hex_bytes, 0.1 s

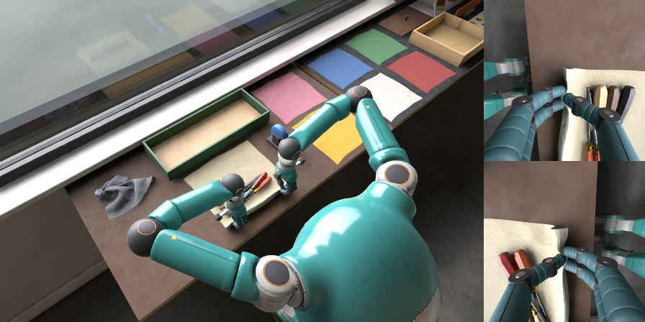R 139 1075 680, 0 100 0, 61 -1 -79, 0, tips 0 -6 142, 12 7 144, -12 6 144. L -41 1075 544, 2 100 0, -61 1 79, 0, tips 0 6 142, 12 -6 144, -12 -6 145. Base. Camera 1119, -2 80 60, 100 2 0

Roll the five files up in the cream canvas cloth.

7FB7E47E3800800800FFF8008008008008008008008008007FA8147E2800800800FFF800800800800800800800800800800800800
